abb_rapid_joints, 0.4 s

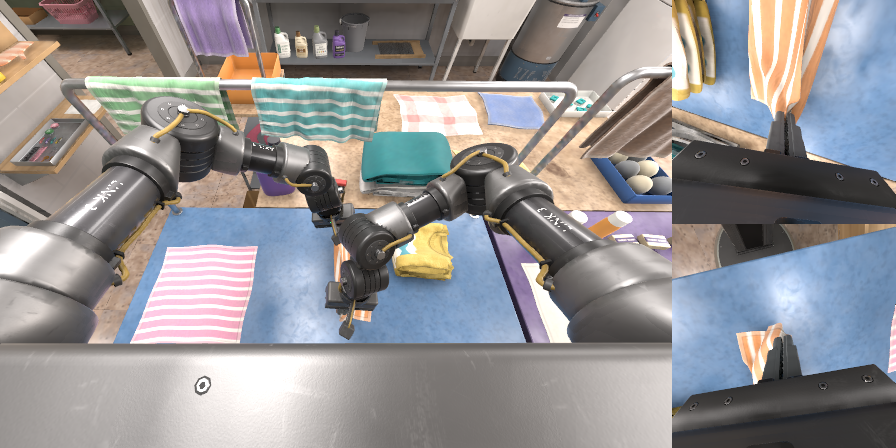R joints 70 4 -113 118 -66 -29 20, 276 -17 960, -7 17 -98, 2 98 17, 2. L joints 81 2 -119 83 -47 -11 -12, 513 -15 960, 13 -21 -97, 4 98 -21, 2. Torso joints 944. Base. Head 0 58. Camera 119 0 1625, 53 0 -85, 0 -100 0
T_ROB_R: MoveAbsJ [69.8,4.4,-112.6,118.3,-66.0,-29.1,19.6], vmax, fine, tool0;
T_ROB_R: g_MoveTo 1.6;
T_ROB_L: MoveAbsJ [80.9,1.8,-118.6,82.6,-47.0,-10.9,-11.5], vmax, fine, tool0;
T_ROB_L: g_MoveTo 2.3;
Set_torso [943.6];
Set_base [0.0,0.0,0.0];
Set_head [-0.1,58.1];

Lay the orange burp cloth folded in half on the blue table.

T_ROB_R: MoveAbsJ [66.4,-0.4,-112.6,110.6,-64.3,-31.0,16.8], vmax, fine, tool0;
T_ROB_R: g_MoveTo 3.7;
T_ROB_L: MoveAbsJ [79.2,6.9,-120.2,83.7,-44.1,-11.1,-15.8], vmax, fine, tool0;
T_ROB_L: g_MoveTo 4.6;
